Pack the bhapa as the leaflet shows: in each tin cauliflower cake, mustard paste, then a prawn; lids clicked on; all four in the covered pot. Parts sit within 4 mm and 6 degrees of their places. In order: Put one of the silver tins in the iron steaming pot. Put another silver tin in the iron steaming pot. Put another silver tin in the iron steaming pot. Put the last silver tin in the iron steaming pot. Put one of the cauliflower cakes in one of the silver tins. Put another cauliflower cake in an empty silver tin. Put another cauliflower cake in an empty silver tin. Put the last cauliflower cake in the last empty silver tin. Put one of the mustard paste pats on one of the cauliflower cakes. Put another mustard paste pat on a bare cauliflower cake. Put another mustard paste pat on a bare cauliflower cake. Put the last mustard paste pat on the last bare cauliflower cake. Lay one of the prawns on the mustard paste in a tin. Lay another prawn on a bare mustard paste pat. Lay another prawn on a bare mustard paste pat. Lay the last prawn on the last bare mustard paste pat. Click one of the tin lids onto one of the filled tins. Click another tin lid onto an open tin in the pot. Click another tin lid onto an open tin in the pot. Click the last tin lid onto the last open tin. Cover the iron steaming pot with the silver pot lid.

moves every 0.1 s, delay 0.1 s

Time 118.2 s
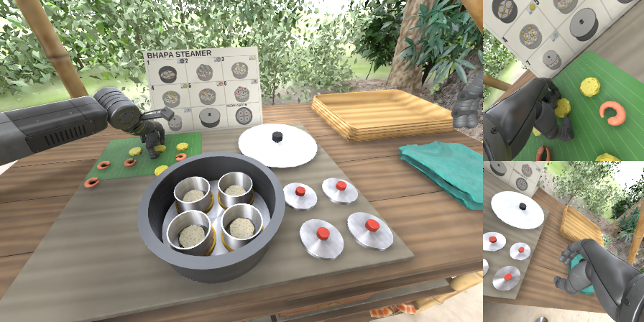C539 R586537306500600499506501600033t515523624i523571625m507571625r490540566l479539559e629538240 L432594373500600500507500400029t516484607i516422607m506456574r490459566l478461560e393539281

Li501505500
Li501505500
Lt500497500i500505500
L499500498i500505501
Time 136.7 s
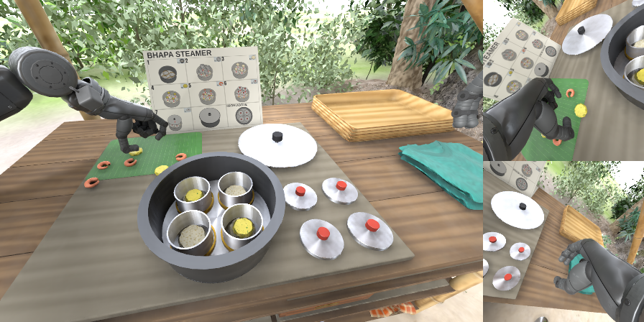C539 R586537306500600499506501600033t515523624i523571625m507571625r490540566l479539559e629538240 L438571348500600500438500421028t516483607i516423608m506457574r491460566l478461560e379539266

L459516537501490500500e506504510
L459515537501490501500
L460515536501490501500
L468517530501492500500
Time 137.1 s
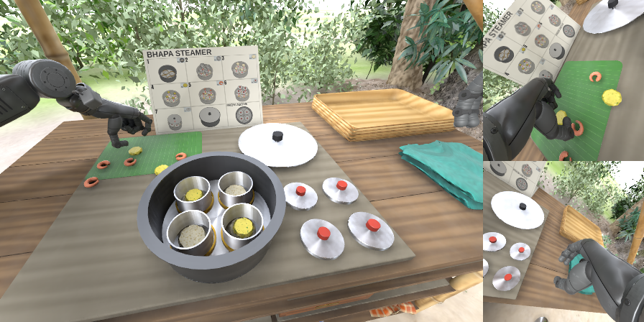C539 R586537306500600499506501600033t515523624i523571625m507571625r490540566l479539559e629538240 L419579365500600500451500413028t516483607i516423608m506457574r491460566l478461560e383542271

L479519519500494500500
L491516508
L497508502501498501500
hold
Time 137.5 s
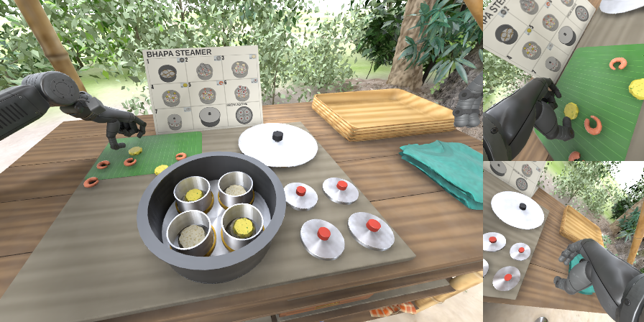C539 R586537306500600499506501600033t515523624i523571625m507571625r490540566l479539559e629538240 L413585370500600500456500410028t516483607i516423608m506457574r491460566l478461560e384545274

hold
hold
hold
L501510499
L500521499500501500500
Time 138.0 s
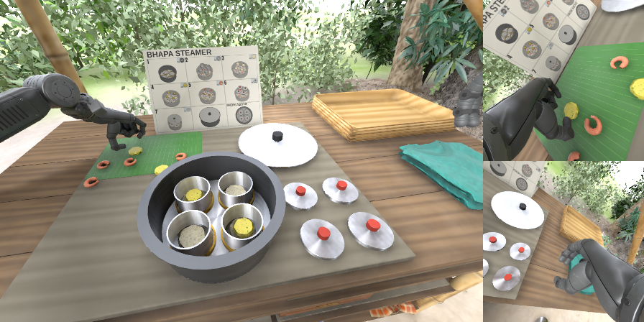C539 R586537306500600499506501600033t515523624i523571625m507571625r490540566l479539559e629538240 L413585370500600500457500410028t516483607i516423608m506457574r491460566l478461560e384545274

L499524498
L500517499e499505499
L501508499e500501500
L500503499e501499501
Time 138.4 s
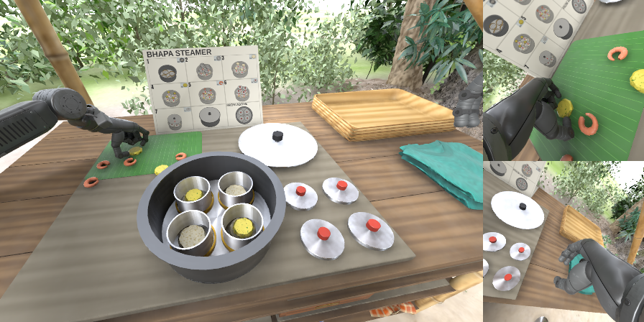C539 R586537306500600499506501600033t515523624i523571625m507571625r490540566l479539559e629538240 L413594370500600500456500410028t516483607i516423607m506457574r491460566l478461560e383548273

hold
hold
Lt500501500
Lt500495500i500505500
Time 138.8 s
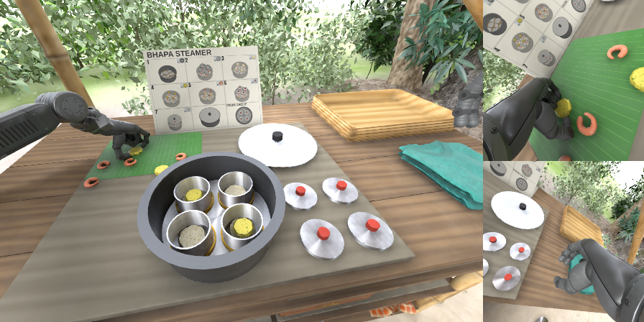C539 R586537306500600499506501600033t515523624i523571625m507571625r490540566l479539559e629538240 L413594370500600500456500410028t516483607i516423607m506457574r491460566l478461560e383548274

hold
hold
Lt501497500i501505501
Lt500502500i500501500
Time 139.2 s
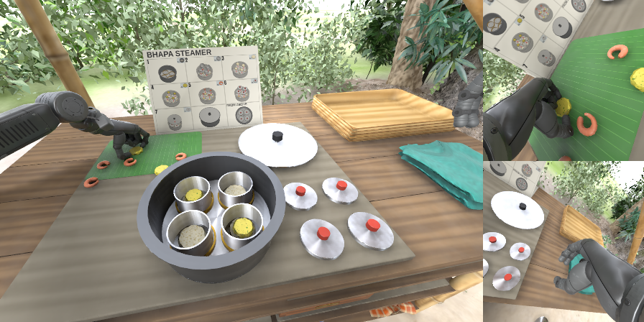C539 R586537306500600499506501600033t515523624i523571625m507571625r490540566l479539559e629538240 L413594370500600500456500410022t516479607i517427607m506457574r491460566l478461560e383548274

L500500498t500501499i500502499m500500498r499500499l501500499
Lt500500499i500501499m500500497r499500497l501500497
Lt500498500i500502500m500500497r500500497
Lm500500497r500500497l500500498
Li500503500m500500497r500499498l500499498
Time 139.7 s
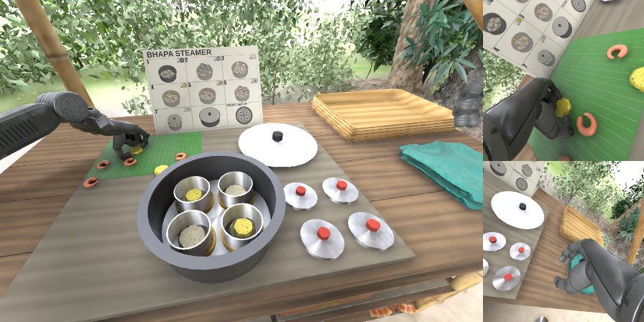C539 R586537306500600499506501600033t515523624i523571625m507571625r490540566l479539559e629538240 L413594370500600500456500410022t516480606i517428607m506456571r490460563l479461557e383548273

hold
L500499499t500498500r500499499
L500493499
L501486498500499500500
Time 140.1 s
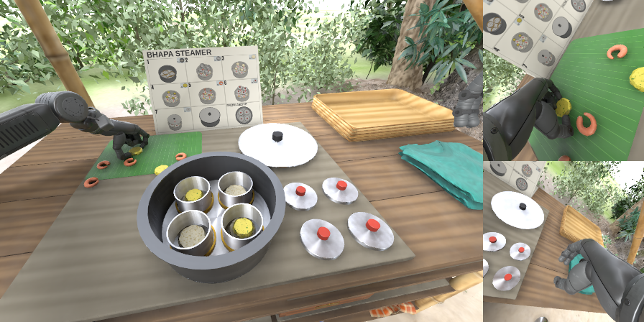C539 R586537306500600499506501600033t515523624i523571625m507571625r490540566l479539559e629538240 L413594370500600500456500410021t516479607i517429607m507456569r490459561l479460555e383548273

L505476494500496499500t501497499i500502500
L511470486500493500500
L521470473500489500500
L529474462500486500500
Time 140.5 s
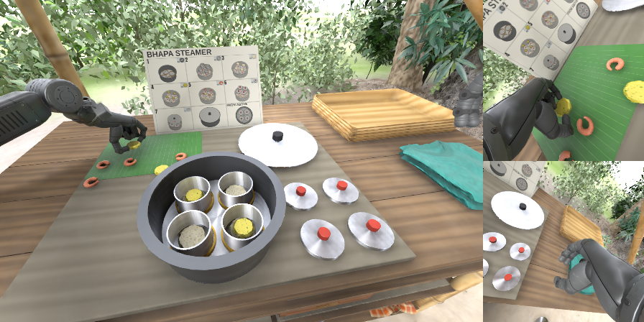C539 R586537306500600499506501600033t515523624i523571625m507571625r490540566l479539559e629538240 L416585366500600500462500407020t517478606i517429608m507457569r490459561l479460555e382545271

L534477456500484500500
L536476455500484500500i500503499e494483485
L536476456500484500500e497482488
L535477456499484500500e502481494
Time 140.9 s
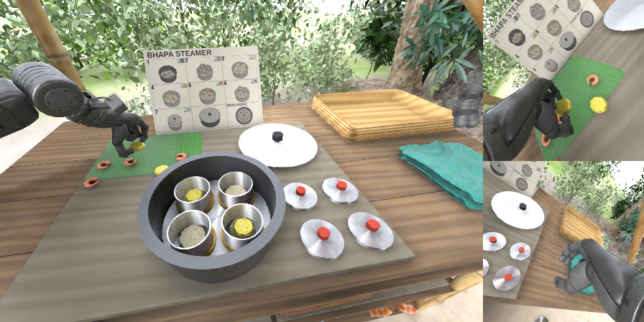C539 R586537306500600499506501600033t515523624i523571625m507571625r490540566l479539559e629538240 L430576350500600501482501402020t517478606i517429607m507457569r490459561l479460555e378539264

L535480455499483500500
L537481455499483500500
L538487454499484500500
L539492452499485500500
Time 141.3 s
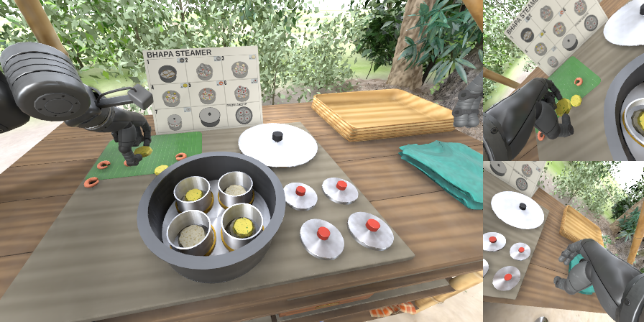C539 R586537306500600499506501600033t515523624i523571625m507571625r490540566l479539559e629538240 L444569332500600501506501400019t517478606i517430607m507457569r490459561l479460555e379532262

L538496452499485500500e522473511
L539498452499485500500e528469513
L538499452499485500500e534468515
L538499452499485500500e540468517
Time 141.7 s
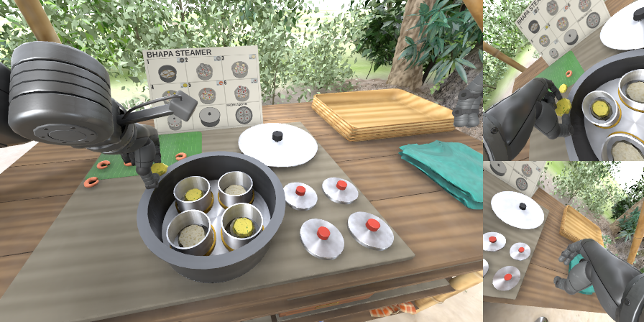C539 R586537306500600499506501600033t515523624i523571625m507571625r490540566l479539559e629538240 L459567314500600501526501403019t517477606i517430607m507457569r490459561l479460555e387522266

L537499454499485500500e545467515
L534499457498486500500e547469512
L527500466498489500500
L518499477499493500500
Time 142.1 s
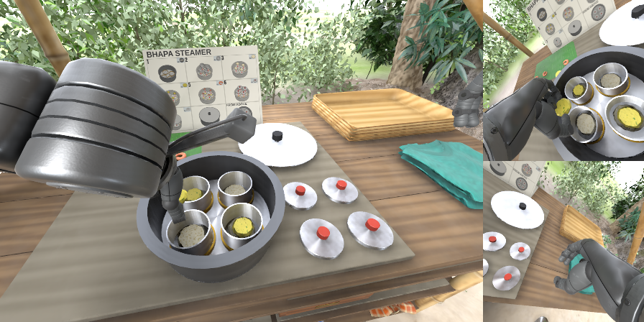C539 R586537306500600499506501600033t515523624i523571625m507571625r490540566l479539559e629538240 L472567296499600501544501410019t517477606i517430607m507457569r490459561l479460555e403509271

L509500487
L502499495499499499500
hold
hold
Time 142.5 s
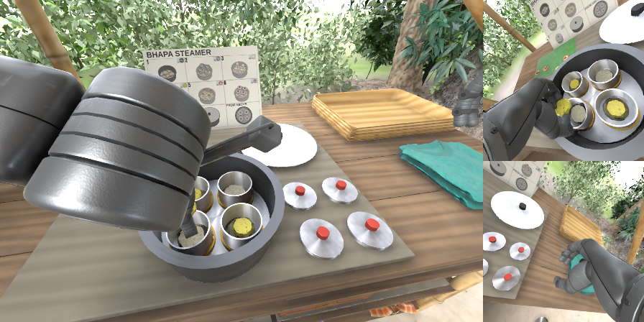C539 R586537306500600499506501600033t515523624i523571625m507571625r490540566l479539559e629538240 L476567292500600501548501413019t517477606i517430607m507457569r490459561l479460555e410505273

hold
hold
L499513498499500500500
L499525497
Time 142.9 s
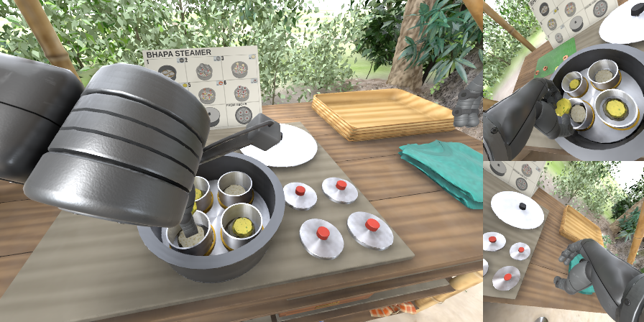C539 R586537306500600499506501600033t515523624i523571625m507571625r490540566l479539559e629538240 L476567292500600500548500412019t517477606i517430607m507457569r490459561l479460555e410505273

L499528498
L499521499
L499512499
hold
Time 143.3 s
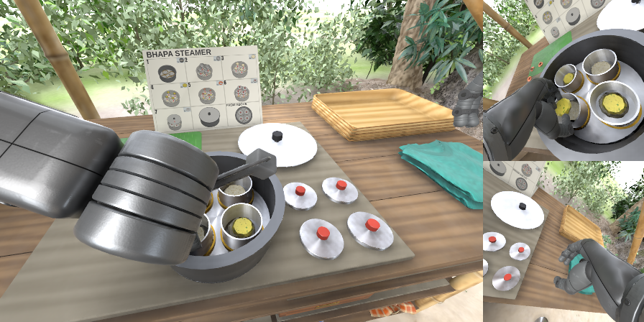C539 R586537306500600499506501600033t515523624i523571625m507571625r490540566l479539559e629538240 L476578292500600499548500413019t517477606i517430607m507457569r490459561l479460555e412509277

hold
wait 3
L498499500t499499500i500503499
hold
hold
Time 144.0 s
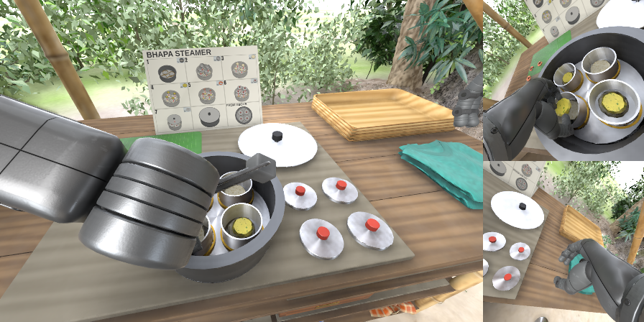C539 R586537306500600499506501600033t515523624i523571625m507571625r490540566l479539559e629538240 L475578292500600500548500413019t516477606i517430607m507457569r490459561l479460555e412509277

hold
hold
Li500501500
Lt500501500i500499500
Lt500502500i500498500
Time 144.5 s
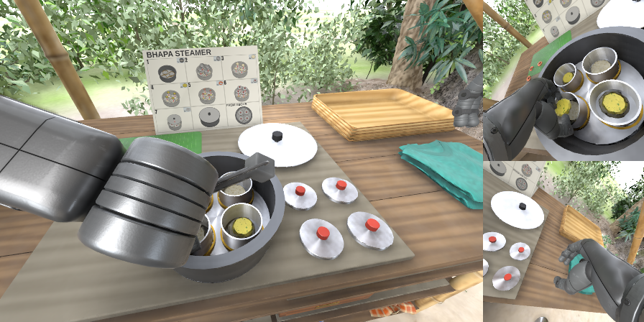C539 R586537306500600499506501600033t515523624i523571625m507571625r490540566l479539559e629538240 L475578292500600500548500413019t516477606i517430607m507457569r490459561l479460555e412509277

Lt500503500i500498500
Lt500503500i500498500
Lt499505500i499495500m500500501r500500501l500500501
Li499495500m500500503r500500502l500500502
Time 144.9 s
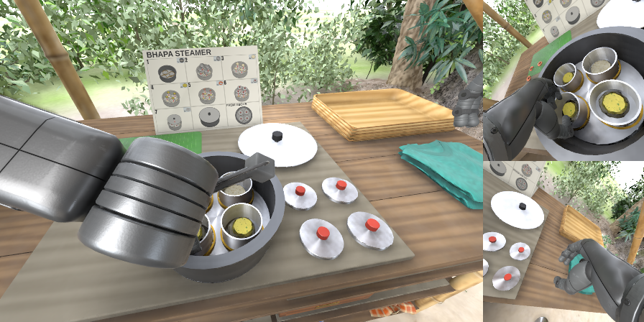C539 R586537306500600499506501600033t515523624i523571625m507571625r490540566l479539559e629538240 L475578292500600500548500412024t516481607i517427607m507457569r490459561l479460555e412509277

Lt500502500m500500504r500501503l500501503
Lm500500504r500501503
Lr500500502
Lr500500502l501500501
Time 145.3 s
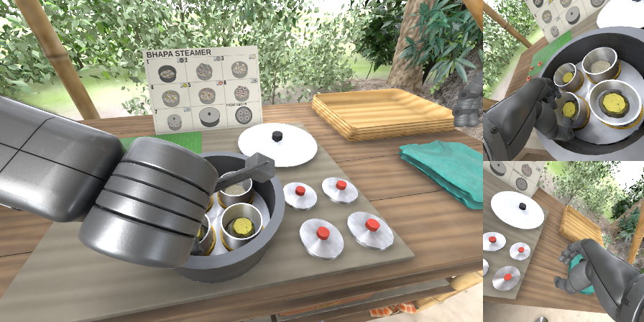C539 R586537306500600499506501600033t515523624i523571625m507571625r490540566l479539559e629538240 L475578292500600500548500412029t516484607i516423607m506457574r490460565l478461558e412509277

hold
hold
L498485500
L496472503
L489469516
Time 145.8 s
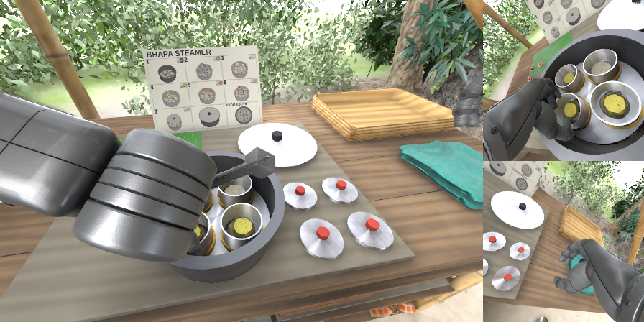C539 R586537306500600499506501600033t515523624i523571625m507571625r490540566l479539559e629538240 L475573293500600500548500413029t516484607i516423607m506457574r490460566l479461559e410508275

L480476530e476505489
L472487543
L469495547
L468500549
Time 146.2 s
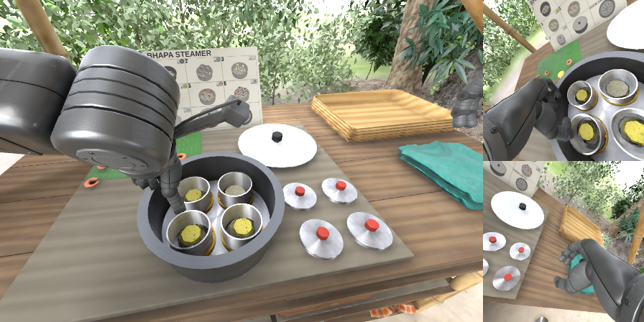C539 R586537307500600499506501600033t515523624i523571625m507571625r490540566l479539559e629538240 L466567308500600499548499412029t516484607i516423607m506457574r490460566l479461559e400513272

L468499550
L468499550e485515498
L468501550e490513500
L469507549e493514503
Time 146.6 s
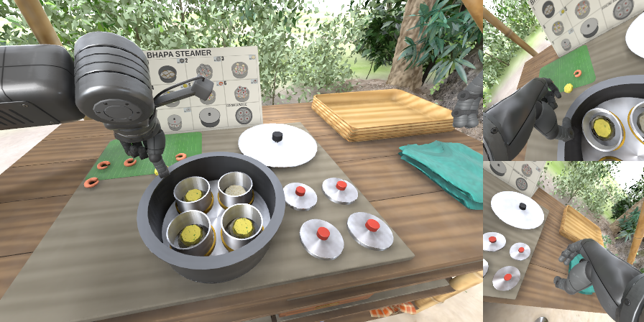C539 R586537306500600499506501600033t515523624i523571625m507571625r490540566l479539559e629538240 L455567325500600499548499412029t516484607i516423607m506457574r490460566l479461559e395518272

L471516546e495516506
L475529539
L480537530
L488537519
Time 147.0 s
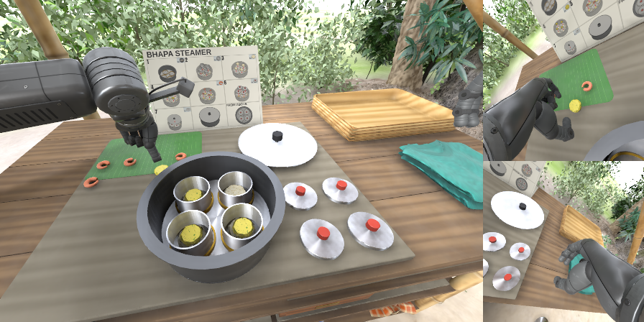C539 R586537306500600499506501600033t515523624i523571625m507571625r490540566l479539559e629538240 L444575343500600499548499413029t516484607i516423607m506457574r490460566l479461559e392524273

L494529509
L499516502
L500506499
hold
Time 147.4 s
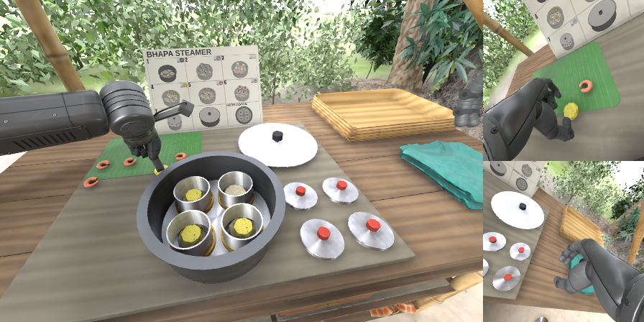C539 R586537306500600499506501600033t515523624i523571625m507571625r490540566l479539559e629538240 L442585346500600499548499412029t516484607i516423607m506457574r490460566l479461559e391530276

hold
hold
L499510499
L499521499e501507504
L499525499500499500500e501507504
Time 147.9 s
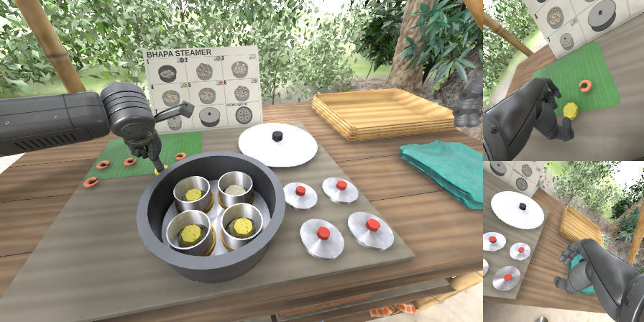C539 R586537306500600499506501600033t515523624i523571625m507571625r490540566l479539559e629538240 L442588346500600500548500412029t516484607i516423607m506457574r490460566l479461559e391532276

L499518499
L500509499
hold
hold
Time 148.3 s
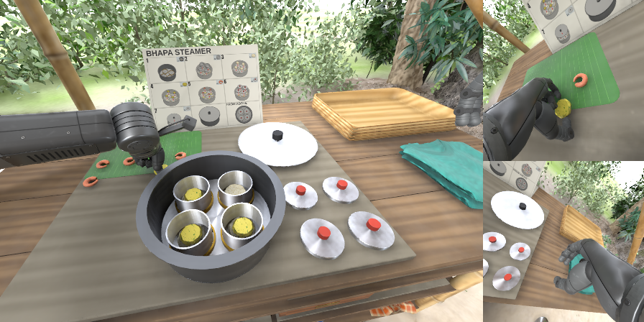C540 R586537306500600499506501600033t515523624i523571625m507571625r490540566l479539559e629538240 L442594346500600500549500413028t516484607i516423607m506457574r490460566l479461559e391533277

hold
Li500500501
Lt501495500i501504501
hold
Li501505501
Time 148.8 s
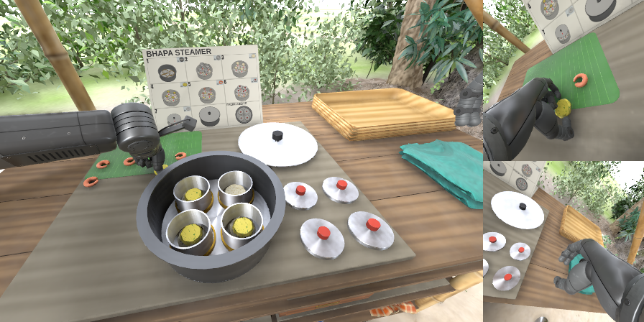C540 R586537306500600499506501600033t515523624i523571625m507571625r490540566l479539559e629538240 L442594346500600500549500413024t516480607i517425607m506457574r490460566l479461559e391533277

Lt500497500i500505500
Li500505500
L500501498t500502500i500501500
Lt500501499i500502499m500500498r500500498l500500499
Lt500500499m500500497r500500497l500500498
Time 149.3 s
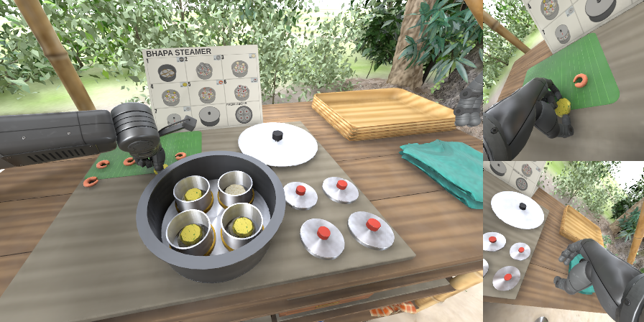C540 R586537306500600499506501600033t515523624i523571625m507571625r490540566l479539559e629538240 L442594346500600500549500413022t516479607i516427608m506457574r490460566l479461559e391533277

Lt500498499i500503499m500500497r500500497l500500497
Li500503500m500500497r500500497
Lr500499498l500499498
Lm500500498
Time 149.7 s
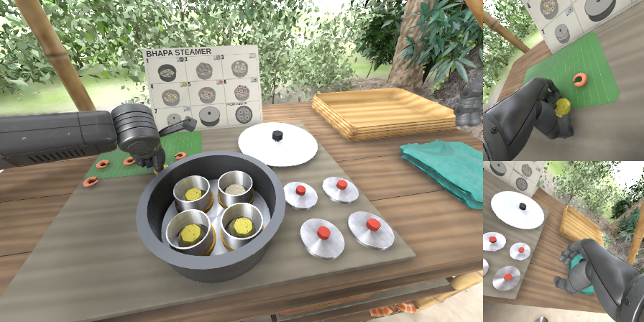C540 R586537306500600499506501600033t515523624i523571625m507571625r490540566l479539559e629538240 L442594346500600500549500413022t516479606i517428607m507456570r490460562l479461556e391533277

Lr500499499
L499499499t500499500
L499494499
L499487499
L500476499
L502467498
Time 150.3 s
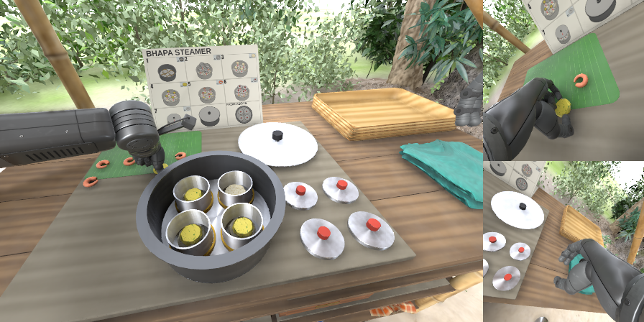C540 R586537306500600499506501600033t515523624i523571625m507571625r490540566l479539559e629538240 L442591346500600499549499413021t516479606i517429607m507457568r490459561l479460555e391531276

L508458495500499500500e507481497
L514453492500497500500e513476499
L523453487500496500500e519474502
L530459483500496501500
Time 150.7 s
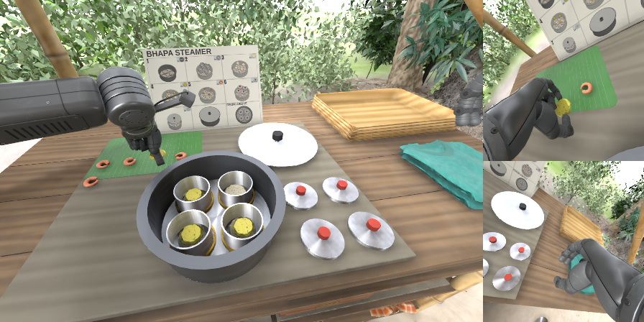C539 R586537306500600499506501600033t515523624i523571625m507571625r490540566l479539559e629538240 L445577345500600500551500414021t516479606i517429607m507457568r490459561l479460555e394526275

L539472479500496501500
L545485476500496500500
L549495474500496500500e535484512
L549498473500496500500t500498500i500503500e538484511
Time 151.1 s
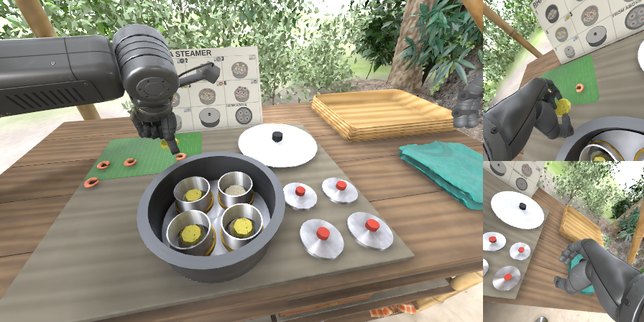C539 R586537306500600499506501600033t515523624i523571625m507571625r490540566l479539559e629538240 L462566336500600500556500417021t516478606i517429607m507457568r490459561l479460555e407516280

L549499473500496500500e541486511
L549499473500496499500e542490511
L548499474500496499500e544489508
L545500475499497500500e545482500
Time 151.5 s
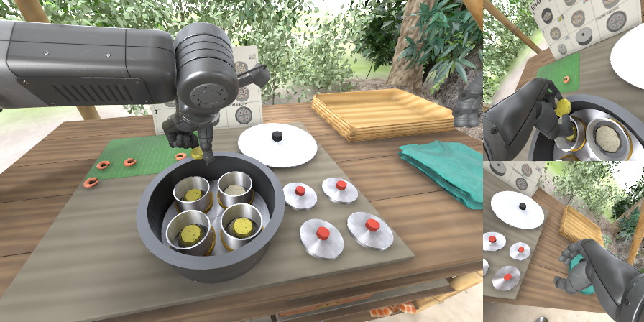C539 R586537306500600499506501600033t515523624i523571625m507571625r490540566l479539559e629538240 L479565327500600500560501420020t516478607i517430608m507457568r490459561l479460555e419512282

L535503481499498500500e537484497
L522505487t501497499
L509505493500499499500
L502502498
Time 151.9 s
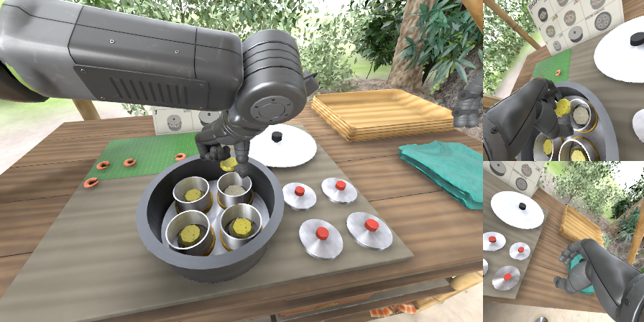C539 R586537306500600499506501600033t515523624i523571625m507571625r490540566l479539559e629538240 L494567319499600500563500422020t517478607i517430608m507457568r490459561l479460555e433507283

hold
hold
hold
L499512499
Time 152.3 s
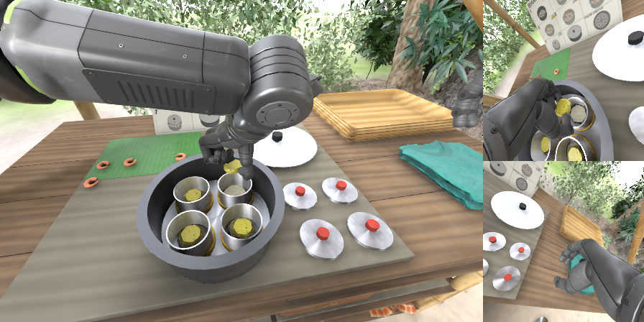C539 R586537306500600499506501600033t515523624i523571625m507571625r490540566l479539559e629538240 L495568319500600500563500423019t517477606i517430608m507457568r490459561l479460555e434507283

L499524499
L499529499
L499520500
L499511499i501503499
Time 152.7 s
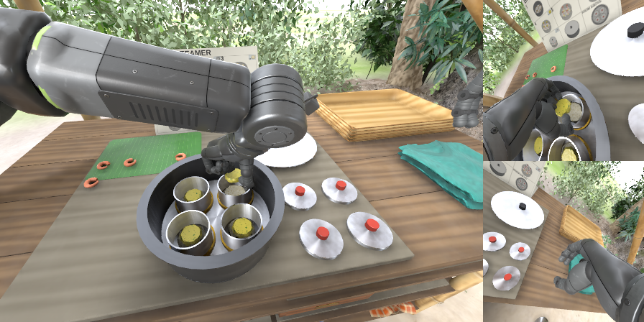C539 R586537306500600499506501600033t515523624i523571625m507571625r490540566l479539559e629538240 L495576319500600500563500423019t517477606i517430608m507457568r490459561l479460555e435511286

hold
hold
hold
hold
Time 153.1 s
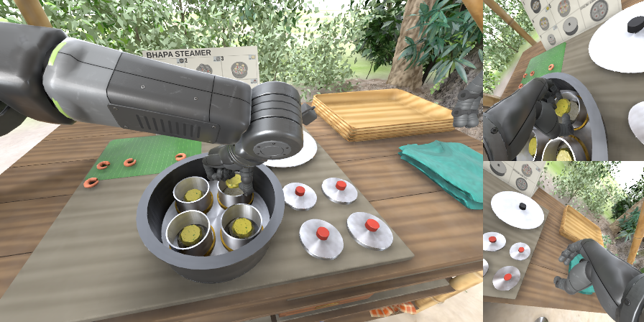C539 R586537306500600499506501600033t515523624i523571625m507571625r490540566l479539559e629538240 L495578319500600500563500422018t517477606i517430608m507457568r490459561l479460555e435512286

Lt500499500i500501499
Lt500501500i500500501
L499499499i500499500
Lt500502500i500498500
Lt500502500i500498500
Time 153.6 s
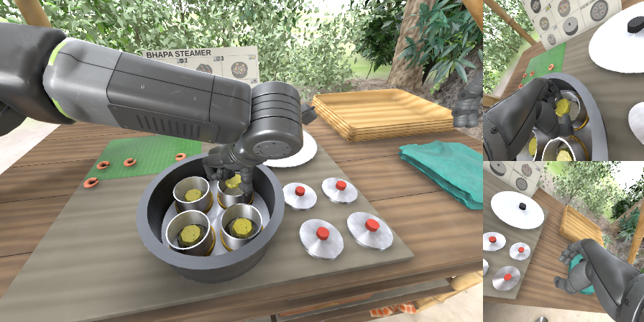C539 R586537306500600499506501600033t515523624i523571625m507571625r490540566l479539559e629538240 L495578319500600500563500423020t517478606i517429608m507457568r490459561l479460555e435512286

Lt500503500i500497500
Lt499504500i499495499m500500502r500500502l500500501
Lm500500504r500501503l500501503
Lt499502500i499497500m500500504r500501503
